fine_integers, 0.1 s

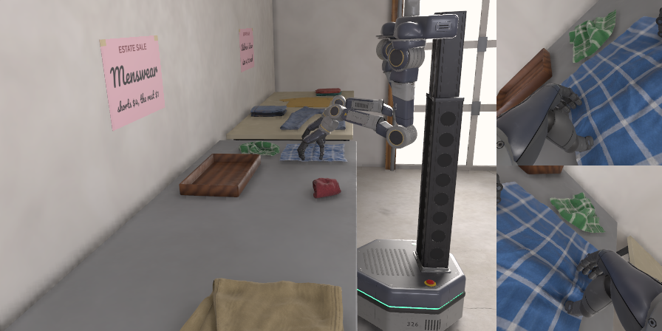R 423 -220 775, 2 0 -100, 100 -2 2, 62, tips 15 8 124, 21 84 125, 4 85 125, -13 82 122, -28 83 110. L 432 5 775, 2 0 -100, -100 6 -2, 64, tips 14 -7 124, 21 -85 125, 4 -86 125, -13 -83 122, -27 -85 110. Base. Camera 389 1973 1357, 16 -94 -30, -99 -15 -5
42264,-21983,77508,22358,21883,238,6168,1454,804,12444,2073,8405,12543,365,8538,12534,-1257,8222,12179,-2751,8325,10953,43170,479,77451,-21455,22823,-225,6357,1419,-681,12403,2125,-8483,12529,417,-8592,12535,-1261,-8317,12169,-2733,-8548,10953,0,0,0

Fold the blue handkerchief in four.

42422,-22000,77178,22345,21866,268,4789,1554,1804,12444,2076,7989,12543,364,8235,12532,-1257,7922,12179,-2751,8125,10953,43378,463,77120,-21492,22665,-345,4397,1519,-2281,12403,2125,-7783,12529,417,-8192,12535,-1263,-8017,12168,-2732,-8295,10953,-1,5,-2
